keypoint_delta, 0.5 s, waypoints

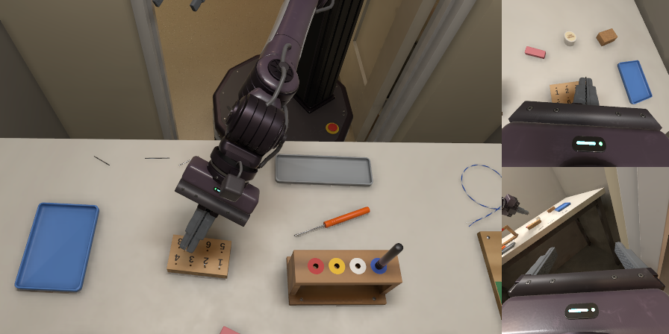R -146 712 840, -43 20 -88, -81 34 48, 110. L -64 628 217, -44 69 -57, -89 -27 36, 1. Camera 721, 4 87 48, 100 -5 0

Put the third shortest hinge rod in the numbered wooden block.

R500500500500500500500500500 L496519515517480467509469466
